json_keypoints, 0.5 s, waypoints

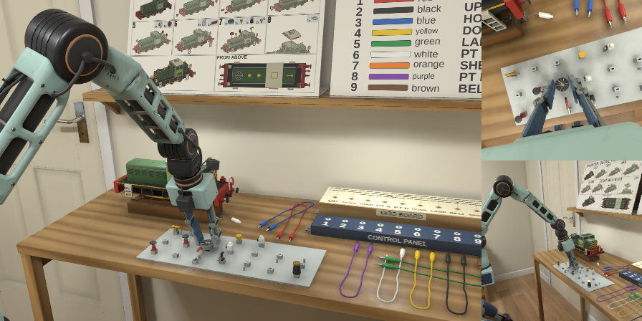R 570 -156 841, 33 0 -94, 0 -100 0, 34. Base. Camera -380 -660 1376, 88 37 -31, 38 -93 -5
{"arm": {"points": [530.0, -155.5, 954.2, 570.3, -128.3, 841.2, 570.0, -182.7, 841.1]}, "base": [0.0, 0.0, 0.000]}

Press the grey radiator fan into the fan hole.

{"arm": {"points": [530.3, -155.5, 967.9, 570.6, -145.6, 854.9, 570.5, -165.6, 854.8]}, "base": [0.2, 0.0, 0.000]}
